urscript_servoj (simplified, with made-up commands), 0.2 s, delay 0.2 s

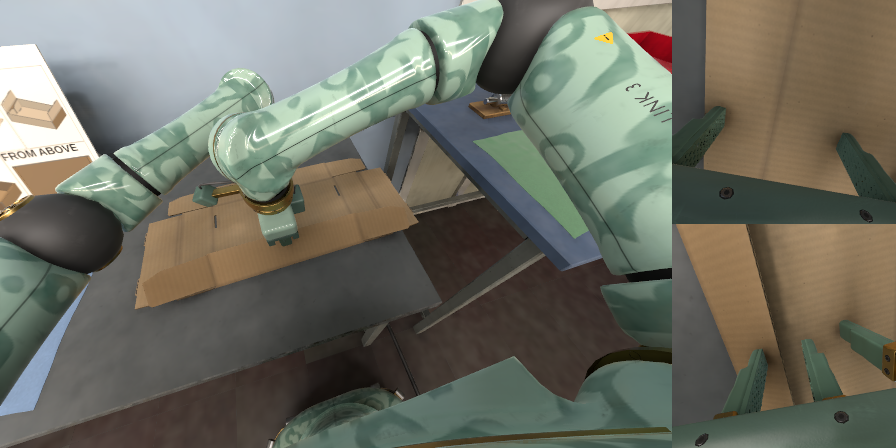R joints 124 11 -107 108 114 -87 29, 491 4 44, 19 1 -98, 98 5 19, 35. L joints 96 1 -73 60 111 -121 7, 630 3 15, 0 0 -100, -100 -2 0, 109. Torso joints 140. Base. Head -17 54. Camera 230 -22 400, 56 -17 -81, -29 -96 0
right: servoj([2.1656, 0.1976, -1.8590, 1.8880, 1.9914, -1.5179, 0.5086])
right: rq_move(174)
left: servoj([1.6814, 0.0253, -1.2685, 1.0394, 1.9433, -2.1052, 0.1220])
left: rq_move(2)
set_torso([0.140])
set_base([0.000, 0.000, 0.0000])
set_head([-0.2987, 0.9491])

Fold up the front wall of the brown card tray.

right: servoj([2.1375, 0.1917, -1.8754, 1.8782, 1.9348, -1.5005, 0.5143])
right: rq_move(176)
left: servoj([1.6668, 0.0271, -1.2731, 1.0450, 1.9249, -2.0903, 0.1167])
left: rq_move(0)
set_torso([0.138])
set_base([0.000, 0.000, 0.0002])
